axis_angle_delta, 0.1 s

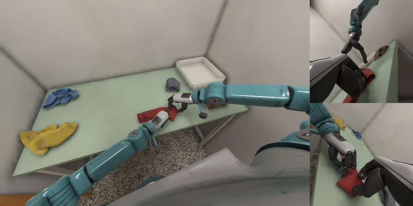R 417 -259 864, 12 10 -99, 78 61 16, 31, tips 15 24 124, 21 70 125, 4 70 125. L 400 -212 826, 32 -59 -74, -35 65 -67, 0, tips 21 -44 80, 17 -48 125, 6 -44 75. Base. Head -22 52. Camera 137 -28 1356, 57 -23 -79, -38 -93 0

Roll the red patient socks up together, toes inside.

right position: -0.2 -0.1 -1.7; rotation: 0.26 -0.86 0.44 0.7; gripper: 3.1; thumb: 0.0 0.0 0.0; index: 0.0 0.0 0.0; middle: 0.0 0.0 0.0
left position: 0.0 0.0 0.0; thumb: 0.0 0.0 0.0; index: 0.0 0.0 0.0; middle: 0.0 0.0 0.1
base: 0.0 0.0 0.0
head: 0.2 0.0
